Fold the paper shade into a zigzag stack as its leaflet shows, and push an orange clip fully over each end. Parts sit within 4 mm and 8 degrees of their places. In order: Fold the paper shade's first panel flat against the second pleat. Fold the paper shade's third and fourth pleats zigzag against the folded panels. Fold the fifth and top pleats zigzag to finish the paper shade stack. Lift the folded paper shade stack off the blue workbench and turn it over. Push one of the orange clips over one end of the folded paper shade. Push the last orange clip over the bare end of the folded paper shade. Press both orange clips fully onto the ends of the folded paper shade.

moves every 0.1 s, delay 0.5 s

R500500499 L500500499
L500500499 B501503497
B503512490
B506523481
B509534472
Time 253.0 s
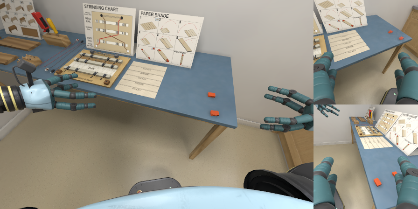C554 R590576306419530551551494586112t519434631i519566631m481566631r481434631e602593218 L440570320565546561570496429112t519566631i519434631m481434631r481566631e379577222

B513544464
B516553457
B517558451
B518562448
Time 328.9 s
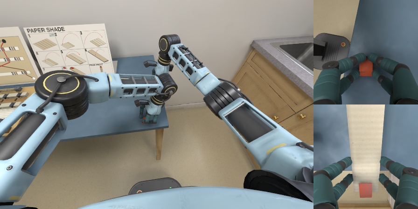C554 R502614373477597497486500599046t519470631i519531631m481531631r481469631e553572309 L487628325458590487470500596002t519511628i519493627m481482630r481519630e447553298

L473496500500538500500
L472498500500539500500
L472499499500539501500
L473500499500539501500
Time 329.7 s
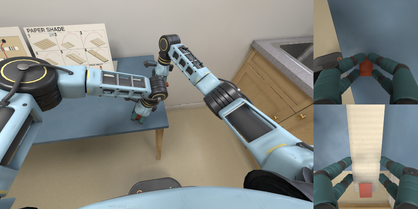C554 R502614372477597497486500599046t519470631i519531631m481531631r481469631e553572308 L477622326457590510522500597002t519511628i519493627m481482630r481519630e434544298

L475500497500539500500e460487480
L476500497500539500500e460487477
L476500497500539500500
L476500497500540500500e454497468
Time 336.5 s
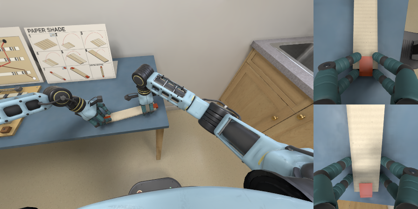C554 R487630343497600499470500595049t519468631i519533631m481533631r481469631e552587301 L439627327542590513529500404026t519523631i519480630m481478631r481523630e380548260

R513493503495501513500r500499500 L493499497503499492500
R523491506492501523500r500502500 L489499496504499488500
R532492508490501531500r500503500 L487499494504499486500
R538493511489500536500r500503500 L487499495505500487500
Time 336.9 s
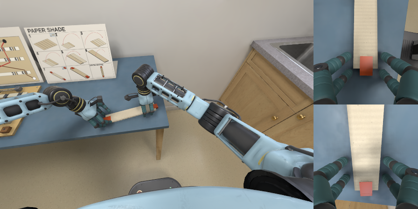C554 R487630343497600499470500595062t519461631i519539631m481541631r481460631e552587301 L439627327542590513529500404051t519534631i519467631m481466631r481534631e380548260

R540495511489500538500 L488499495504500488500
R537497506490500533500 L492499491504500491500
R532499497492501525500r500501500 L496499486502500494500
R524500486495500516500 L501499481
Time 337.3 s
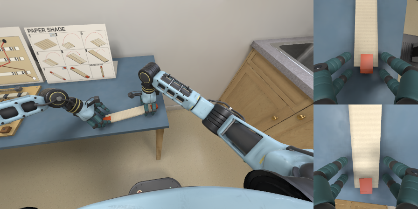C554 R490629343486599495470500595062t519461631i519539631m481540631r481457631e557589300 L438627327548587515530500405052t519534631i519466631m481466631r481534631e378549256

R517501477 L506500477501500498500
R509501476 L509501479
R502501479 L511501484
R497501486 L512500492
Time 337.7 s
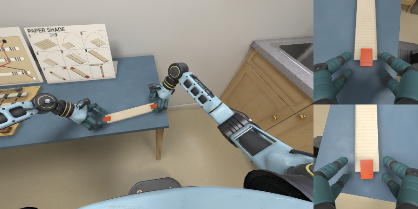C554 R500627346450585484470500595062t519460631i519539631m481540631r481460631e571595293 L434627325559579519530500405052t519534631i519466631m481466631r481534631e376552250

R494501491 L511500497
R492500494 L511500501
R491500495 L511500502
R493500496
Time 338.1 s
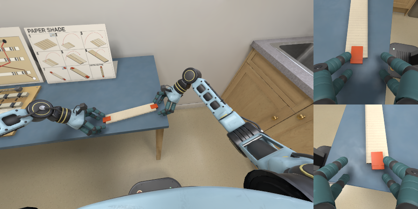C554 R506627341439577481470500595062t519460631i519539631m481540631r481460631e578599287 L434627320561577520530501405052t519534631i519466631m481466631r481534631e374552244

L506499500
hold
R497499498 L505499500
R497499498500499501500m500499501
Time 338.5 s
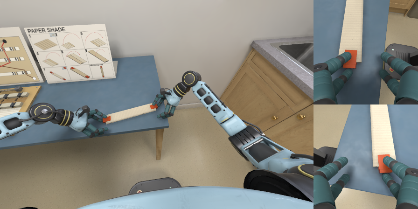C554 R504627337439577481470500595062t519460631i519539631m481540631r481460631e579600285 L438627318561576520530501405052t519534631i519466631m481466631r481534631e374552244

hold
Rm500498501
hold
hold
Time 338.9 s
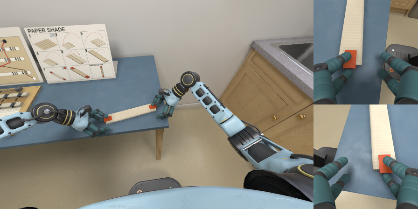C554 R503627337439577481471500596062t519460631i519539631m481540631r481460631e578600285 L439627318561577520531501405052t519534631i519466631m481466631r481534631e375552245

R501499499m500497501 L500498498
R506497500 L495496497
R510491505 L490490498
R513483511m500499500 L485483501
R511475518m500501499 L482475507
R508470524 L481470513
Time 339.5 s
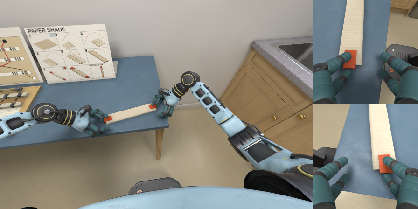C554 R503627337439577482472500596062t519460631i519539631m481540631r481460631e579600285 L439627318561577521531501405052t519534631i519466631m481466631r481534631e375552245

R504470526 L483470517
R502474524 L486474517
R500482517 L492482512
R500489509
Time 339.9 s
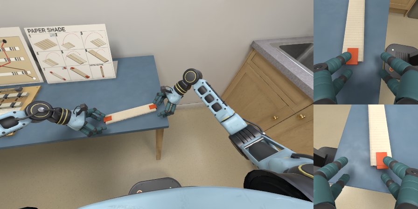C554 R506624339439577481470500596062t519460631i519539631m481538632r481460631e579599286 L435624318561577520530501405052t519534631i519466631m481466631r481534631e374552243

L499495502500500500500
hold
hold
L501499499
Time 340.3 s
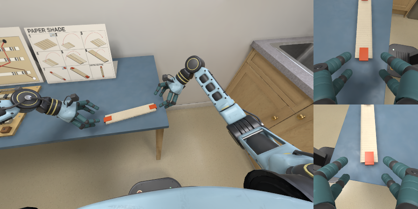C554 R507615347439577481470500595062t519460631i519539631m481539631r481460631e577594292 L430615323561577520530501405052t519534631i519466631m481466631r481534631e374550242

hold
hold
R501500499
R502500499
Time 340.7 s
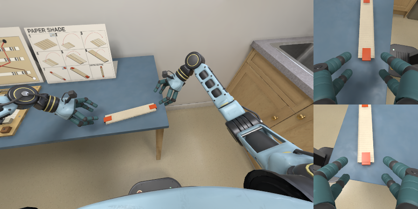C554 R507614349439577481470500595062t519460631i519539631m481539631r481460631e576592294 L429614325561576520530500405052t519534631i519466631m481466631r481534631e374550243

hold
hold
hold
hold
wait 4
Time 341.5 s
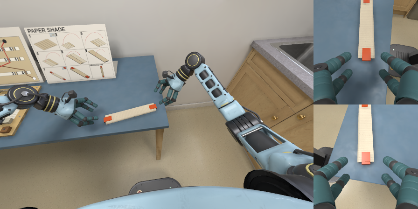C554 R507614349439577481470500595062t519460631i519539631m481539631r481460631e576592294 L429614325561576520530500405052t519534631i519466631m481466631r481534631e374550243

hold
hold
hold
hold
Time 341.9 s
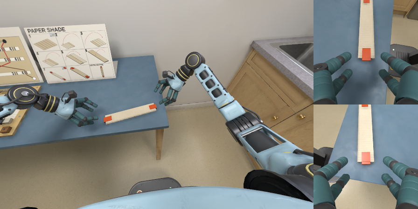C554 R507614349439577481470500595062t519460631i519539631m481539631r481460631e576592294 L429614324561576520530500405052t519534631i519466631m481466631r481534631e374550243

hold
hold
hold
hold
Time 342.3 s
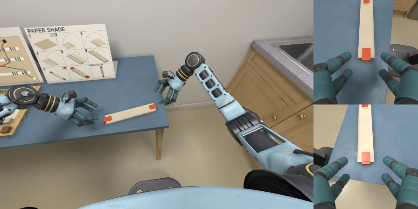C554 R507614349439577481470500595062t519460631i519539631m481539631r481460631e576592294 L429614324561576520530500405052t519534631i519466631m481466631r481534631e374550243

done
